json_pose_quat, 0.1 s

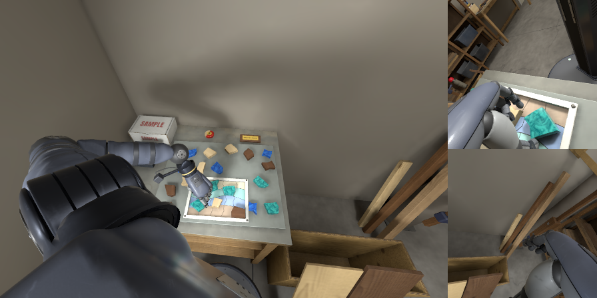R 487 -363 438, 0 0 -100, 100 0 0, 96, tips 15 -12 123, 21 106 124, 4 106 125, -13 107 122, -28 104 102. L 272 314 63, 0 0 -100, 9 100 0, 37, tips 15 -11 124, 15 -82 125, 6 -43 74, -10 -40 66, -21 -39 60. Head 40 50. Camera 109 50 736, 49 41 -77, 64 -77 0
{"right": {"position": [0.487, -0.363, 0.438], "rotation": [0.000, -0.707, -0.707, 0.000], "gripper": 0.096, "thumb": [0.015, -0.012, 0.123], "index": [0.021, 0.106, 0.124], "middle": [0.004, 0.106, 0.125], "ring": [-0.013, 0.107, 0.122], "little": [-0.028, 0.104, 0.102]}, "left": {"position": [0.272, 0.314, 0.063], "rotation": [0.002, 0.044, 0.999, 0.001], "gripper": 0.037, "thumb": [0.015, -0.011, 0.124], "index": [0.015, -0.082, 0.125], "middle": [0.006, -0.043, 0.074], "ring": [-0.010, -0.040, 0.066], "little": [-0.021, -0.039, 0.060]}, "head": [0.699, 0.873]}

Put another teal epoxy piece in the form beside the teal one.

{"left": {"position": [0.270, 0.315, 0.060], "rotation": [0.002, 0.059, 0.998, 0.001], "thumb": [0.016, -0.012, 0.124], "middle": [0.007, -0.043, 0.074]}}
